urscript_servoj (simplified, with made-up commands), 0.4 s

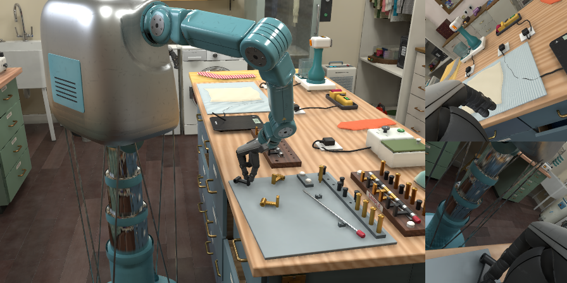R joints -5 91 -51 105 136 -36 -121, 179 -398 39, 0 0 -100, 0 100 0, 0, tips 15 34 125, 17 51 125, 7 44 65. L joints 93 71 -105 111 -116 45 -144, 479 324 221, 0 0 -100, -97 26 0, 96, tips 15 12 123, 21 -106 124, 4 -106 125. Torso joints 467. Base. Camera -756 -1136 632, 67 64 -37, 69 -73 0
right: servoj([-0.0888, 1.5929, -0.8915, 1.8371, 2.3668, -0.6287, -2.1034])
right: rq_move(255)
right: set_thumb([0.015, 0.034, 0.125])
right: set_index([0.017, 0.051, 0.125])
right: set_middle([0.007, 0.044, 0.065])
left: servoj([1.6250, 1.2414, -1.8341, 1.9313, -2.0309, 0.7789, -2.5076])
left: rq_move(0)
left: set_thumb([0.015, 0.012, 0.123])
left: set_index([0.021, -0.106, 0.124])
left: set_middle([0.004, -0.106, 0.125])
set_torso([0.467])
set_base([0.000, 0.000, 0.0000])

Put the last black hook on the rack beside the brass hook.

right: servoj([0.3293, 1.7033, -1.2377, 1.9705, 2.3635, -0.6131, -1.9651])
right: set_thumb([0.018, 0.050, 0.119])
right: set_index([0.018, 0.041, 0.122])
right: set_middle([0.007, 0.045, 0.062])
left: servoj([1.6039, 1.2421, -1.8125, 1.9293, -2.0335, 0.7822, -2.5116])
set_torso([0.468])
